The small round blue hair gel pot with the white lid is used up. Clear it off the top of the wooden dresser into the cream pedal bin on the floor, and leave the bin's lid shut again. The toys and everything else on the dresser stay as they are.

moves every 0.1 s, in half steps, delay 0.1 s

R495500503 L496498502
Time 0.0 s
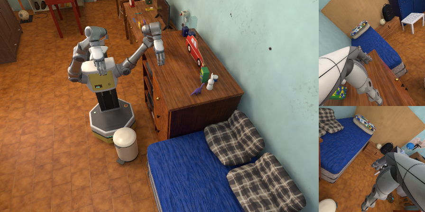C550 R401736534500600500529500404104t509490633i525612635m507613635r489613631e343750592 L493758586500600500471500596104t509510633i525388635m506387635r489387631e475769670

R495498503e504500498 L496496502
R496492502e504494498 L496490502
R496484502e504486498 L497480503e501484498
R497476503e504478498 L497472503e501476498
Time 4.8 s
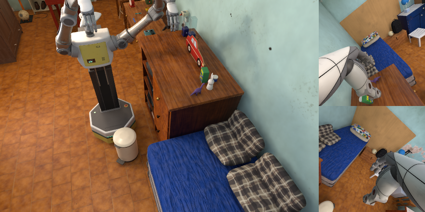C550 R402660534500600500529500404069t512509634i525593636m506593635r489594631e345675592 L520695592498599485469513594077t511494634i525402636m506399635r489399631e490713677

Rt501504500i500497500m500495500r500495500 L585550521489496501500t500494500i500503500m500502500
Rt500503500i500498500m500499500 L585552519489494501500t501477499i499511501m500506500r500502500
Rt501514499i500492499m500496499 L583554517489492501500t500501500i500499500m500501500
Rt500501500i500498500m500499500 L583556517489490501500t499510499i500496499
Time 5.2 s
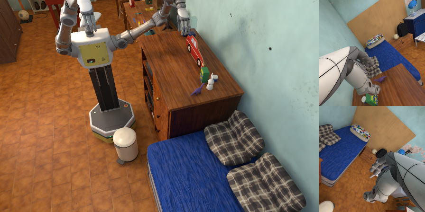C550 R402660534500600500529500404053t513519633i525586635m506588635r489589631e345675592 L542708596497597475464522591066t512487635i524405636m506403635r489401631e498726679

L580558515490490502500m500499500
L580558512492490501500
L579560511492488501500
L577562509492486501500e507530504
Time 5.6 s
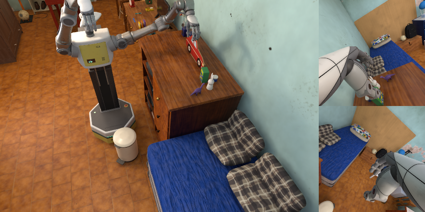C550 R401660534500600500529500404059t513513634i525588636m506589635r489589631e345675592 L558719597497595469458527586078t511496633i524402635m506402635r489401631e501737679

Re491496498 L576566508493486502500
L574568507493484502500
L570568503493482502500
L569568500496482502500
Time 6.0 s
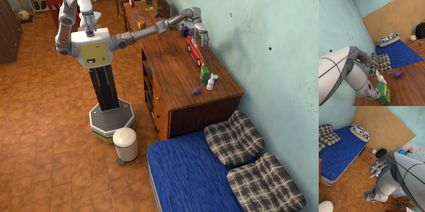C550 R401660534500600500529500404059t513513634i525588636m506589635r489589631e343674592 L575735598499593464448530580078t511496633i524402635m506402635r489401631e503742679

L569572497496482502500
L568574496496480502500e500492484
Re506504500 L565576496497478503500e506504476
L562574496497476503500e515530465
